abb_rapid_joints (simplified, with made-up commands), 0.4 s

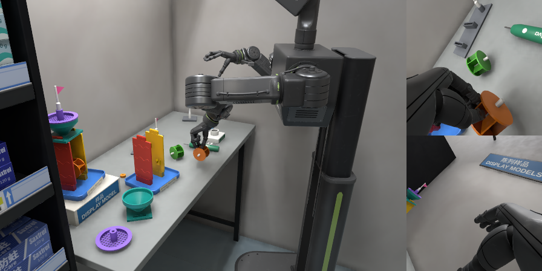R joints -34 35 65 136 109 -52 -32, 352 -373 357, 69 32 -65, 59 27 76, 81, tips 13 -10 103, 18 89 104, 3 90 105, -11 90 102, -24 88 86. L joints 87 -1 -116 106 46 -76 95, 394 -95 89, -2 20 -98, -92 38 10, 0, tips 13 -33 104, 21 -43 105, 5 -44 106, -8 -34 50, -18 -33 45. Torso joints 768. Base. Camera 325 1114 675, 4 -91 -40, -100 -5 1
T_ROB_R: MoveAbsJ [-34.0,35.0,65.4,136.0,108.5,-51.8,-32.3], v10, fine, tool0;
T_ROB_R: g_MoveTo 80.6;
T_ROB_R: Set_thumb [12.5,-10.4,103.3];
T_ROB_R: Set_index [17.7,89.0,104.3];
T_ROB_R: Set_middle [3.3,89.6,105.3];
T_ROB_R: Set_ring [-10.5,89.9,102.2];
T_ROB_R: Set_little [-23.7,87.9,85.7];
T_ROB_L: MoveAbsJ [87.2,-1.2,-116.4,105.7,46.4,-75.7,94.8], v10, fine, tool0;
T_ROB_L: g_MoveTo 0.0;
T_ROB_L: Set_thumb [12.7,-32.8,104.4];
T_ROB_L: Set_index [20.5,-43.0,105.5];
T_ROB_L: Set_middle [5.3,-43.8,105.5];
T_ROB_L: Set_ring [-8.0,-33.8,49.5];
T_ROB_L: Set_little [-18.0,-33.3,44.7];
Set_torso [767.7];
Set_base [0.0,0.0,0.0];

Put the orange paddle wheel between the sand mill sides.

T_ROB_R: MoveAbsJ [-34.1,35.1,65.5,136.1,108.5,-51.6,-32.2], v10, fine, tool0;
T_ROB_R: Set_ring [-10.6,89.9,102.2];
T_ROB_L: MoveAbsJ [103.6,0.9,-112.1,120.4,47.8,-81.1,104.3], v300, fine, tool0;
T_ROB_L: Set_thumb [13.6,-40.9,101.8];
T_ROB_L: Set_index [19.2,-38.6,103.8];
T_ROB_L: Set_middle [4.5,-39.5,103.6];
T_ROB_L: Set_ring [-9.0,-35.4,47.9];
T_ROB_L: Set_little [-17.9,-34.1,44.0];
Set_base [0.0,-0.1,0.0];
